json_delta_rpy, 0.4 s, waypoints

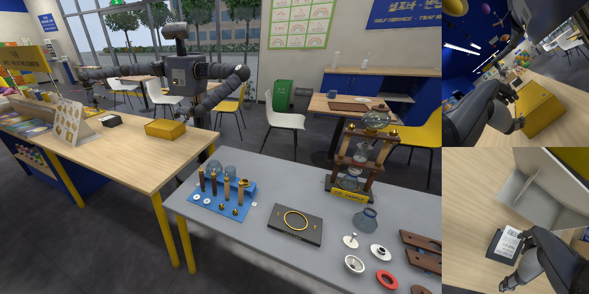R 418 -579 969, -63 11 -76, 75 -14 -64, 71, tips 15 -12 123, 15 105 124, 6 44 74, -10 40 66, -21 39 60. L 330 156 933, -6 -57 -82, 9 81 -57, 39, tips 15 -20 124, 21 -74 125, 4 -74 125, -12 -75 122, -28 -77 109. Base. Camera 1198 970 1394, -74 -44 -51, -49 87 -4

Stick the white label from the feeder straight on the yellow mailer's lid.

{"right": {"position": {"x": -1.4, "y": 0.5, "z": 1.0}, "rotation": {"roll": 0.0, "pitch": -0.1, "yaw": 0.0}, "thumb": {"thumb_x": -0.1, "thumb_y": -0.5, "thumb_z": 0.2}, "index": {"index_x": -0.1, "index_y": 0.9, "index_z": -0.4}, "middle": {"middle_x": 0.0, "middle_y": 0.0, "middle_z": -0.1}, "ring": {"ring_x": -0.2, "ring_y": -0.4, "ring_z": 0.2}, "little": {"little_x": -0.5, "little_y": 0.4, "little_z": 0.0}}, "left": {"position": {"x": -1.5, "y": 0.5, "z": 0.3}, "rotation": {"roll": 0.0, "pitch": -0.1, "yaw": 0.0}, "thumb": {"thumb_x": 0.1, "thumb_y": 0.3, "thumb_z": 0.0}, "index": {"index_x": 0.0, "index_y": 0.6, "index_z": 0.0}, "middle": {"middle_x": -0.5, "middle_y": 0.1, "middle_z": 0.4}, "ring": {"ring_x": 0.0, "ring_y": 0.2, "ring_z": 0.0}, "little": {"little_x": 0.0, "little_y": -0.4, "little_z": 0.2}}, "base": {"forward": 35.6, "left": -0.1, "turn_left": -0.5}}
